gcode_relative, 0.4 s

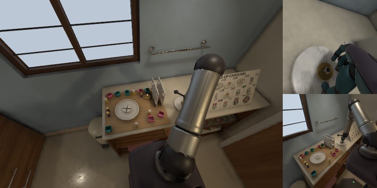R 472 -327 39, 0 2 -100, 68 -74 -1, 37, tips 15 10 113, 15 81 113, 6 43 74, -10 40 65, -22 40 56. Base. Head -11 52. Camera 16 137 853, 60 -12 -79, -20 -98 0

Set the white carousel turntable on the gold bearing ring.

G91 G1 X0.0 Y0.0 Z0.0 A0.0 B0.0 C0.0 S37.6
M100 (thumb) 0.2 -0.9 2.9
M100 (index) 0.2 4.0 3.8
M100 (middle) -0.5 0.5 6.4
M100 (ring) 0.0 -0.1 1.0
M100 (little) 0.7 -0.1 1.4
